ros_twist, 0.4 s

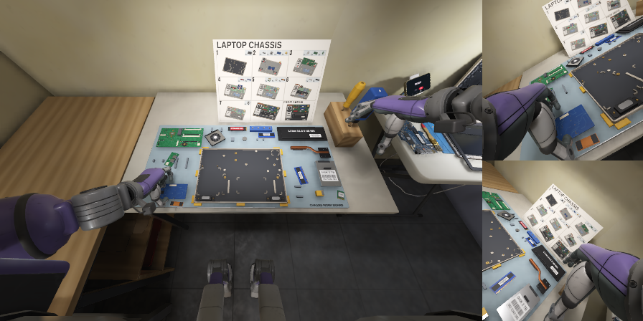R 429 -334 205, 0 0 -100, 94 33 0, 96, tips 15 -12 123, 21 106 124, 4 106 125, -13 107 122. L 334 237 35, 0 -13 -99, -100 1 0, 35, tips 15 -12 111, 16 -81 112, 6 -43 74, -10 -40 66. Base. Head 0 60. Camera 150 0 544, 50 0 -87, 0 -100 0

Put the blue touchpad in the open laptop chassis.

right_twist: {linear: {x: 0.000, y: 0.000, z: 0.000}, angular: {x: 0.00, y: 0.00, z: 0.00}}
right_gripper: {position: 0.096}
right_thumb: {thumb_x: 0.000, thumb_y: 0.000, thumb_z: 0.000}
right_index: {index_x: 0.000, index_y: 0.000, index_z: 0.000}
right_middle: {middle_x: 0.000, middle_y: 0.000, middle_z: 0.000}
right_ring: {ring_x: 0.000, ring_y: 0.000, ring_z: 0.000}
left_twist: {linear: {x: 0.000, y: -0.002, z: -0.048}, angular: {x: 0.00, y: 0.00, z: 0.02}}
left_gripper: {position: 0.035}
left_thumb: {thumb_x: 0.000, thumb_y: 0.000, thumb_z: 0.000}
left_index: {index_x: 0.000, index_y: 0.000, index_z: 0.000}
left_middle: {middle_x: 0.000, middle_y: 0.000, middle_z: 0.000}
left_ring: {ring_x: 0.000, ring_y: 0.000, ring_z: 0.000}
cmd_vel: {linear: {x: 0.000, y: 0.000}, angular: {z: 0.000}}
head: {pan: 0.00, tilt: 0.00}
